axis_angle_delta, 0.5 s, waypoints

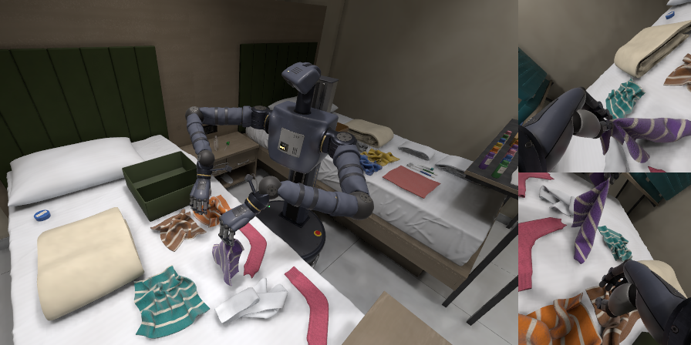R 536 -146 692, 0 0 -100, 85 53 0, 20, tips 15 29 124, 21 64 125, 4 65 125, -13 65 122, -28 67 110. L 657 100 804, 16 -7 -98, -90 41 -17, 0, tips 14 -37 125, 22 -50 126, 3 -48 126, -12 -47 121, -28 -49 109. Base. Camera 1055 478 1437, -68 -47 -56, -60 79 7

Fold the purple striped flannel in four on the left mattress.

right position: 0.0 0.1 -0.1; rotation: 0.65 -0.22 -0.73 0.1; gripper: 2.1; thumb: 0.0 0.0 0.0; index: 0.0 0.0 0.0; middle: 0.0 0.0 0.1; ring: 0.0 0.0 0.0; little: 0.0 0.0 0.0
left position: 0.1 0.2 -0.2; rotation: 1.00 -0.01 -0.01 0.2; thumb: 0.7 -4.4 -2.5; index: -0.3 2.5 -1.3; middle: 0.3 1.3 -0.7; ring: 0.0 0.0 0.0; little: 0.0 0.0 0.0
base: 0.0 0.0 0.0
